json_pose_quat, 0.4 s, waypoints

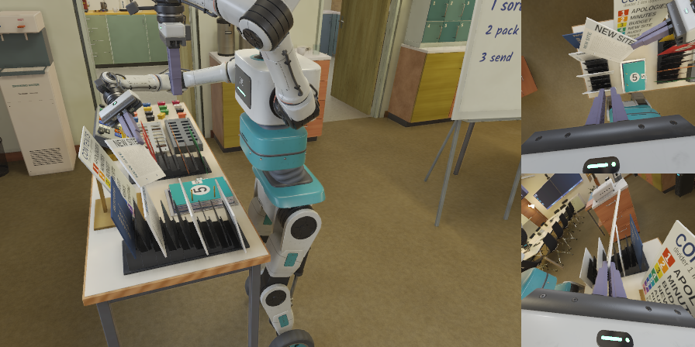R 484 33 1078, -30 82 -49, 82 -5 -58, 4. L 361 146 1267, 0 0 -100, 6 -100 0, 14. Base. Camera 425 1107 1540, -26 -83 -49, -96 29 3
{"right": {"position": [0.484, 0.033, 1.078], "rotation": [0.487, -0.714, -0.487, -0.124], "gripper": 0.004}, "left": {"position": [0.361, 0.146, 1.267], "rotation": [0.002, -1.000, -0.031, -0.001], "gripper": 0.014}, "base": [0.000, 0.000, 0.000]}

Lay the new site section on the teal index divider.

{"right": {"position": [0.370, -0.018, 1.081], "rotation": [0.603, -0.727, -0.304, -0.126], "gripper": 0.000}}
